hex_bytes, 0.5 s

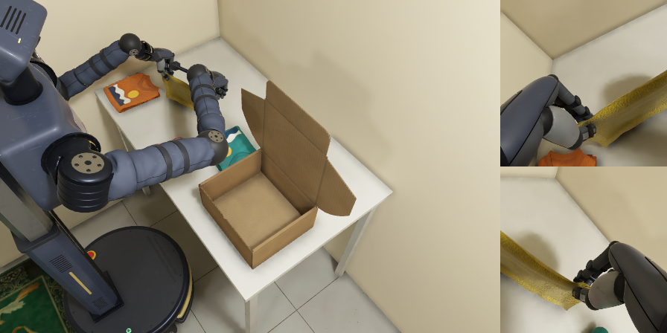R -143 1036 1075, -8 99 7, 46 -3 89, 2, tips 15 34 125, 21 51 126, 4 51 125, -13 47 122, -28 49 110. L -306 1035 1181, 10 99 -4, -61 3 -79, 2, tips 16 -29 124, 20 -46 124, 4 -46 125, -12 -47 122, -27 -49 109. Base. Camera 1933, 0 81 59, 100 0 0

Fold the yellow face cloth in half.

8028037CE800800800FFF8008008008008008008008008008008008008008008008057FB7C9800800800FFF800800800800800800800800800800800800800800800800800800
